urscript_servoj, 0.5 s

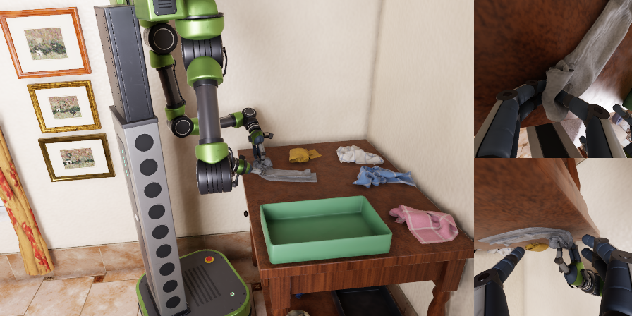R joints -69 -39 117 -66 -77 -17, 319 -64 824, 69 46 -56, -55 83 0, 89, tips 0 -54 146, 12 52 147, -12 53 147. L joints -3 -1 91 66 -96 88, 430 40 792, -7 -44 -90, -15 -88 44, 2, tips 0 8 142, 12 -11 144, -12 -12 145. Torso joints 629. Base. Camera -327 -1252 1542, 39 81 -43, 89 -46 -5
servoj([-1.1976, -0.6752, 2.0482, -1.1521, -1.3390, -0.2985]) # right
rq_move(74) # right
set_thumb([0.000, -0.054, 0.146]) # right
set_index([0.012, 0.052, 0.147]) # right
set_middle([-0.012, 0.053, 0.147]) # right
servoj([-0.0517, -0.0124, 1.5914, 1.1575, -1.6745, 1.5286]) # left
rq_move(250) # left
set_thumb([0.000, 0.008, 0.142]) # left
set_index([0.012, -0.011, 0.144]) # left
set_middle([-0.012, -0.012, 0.145]) # left
set_torso([0.629])
set_base([0.000, 0.000, 0.0000])

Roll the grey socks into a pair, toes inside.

rq_move(73) # right
set_index([0.012, 0.053, 0.147]) # right
servoj([-0.0637, -0.0099, 1.6128, 1.1194, -1.6814, 1.5551]) # left
rq_move(255) # left
set_thumb([0.000, -0.014, 0.129]) # left
set_index([0.012, 0.008, 0.135]) # left
set_middle([-0.012, 0.008, 0.136]) # left
set_base([0.000, 0.000, 0.0002])
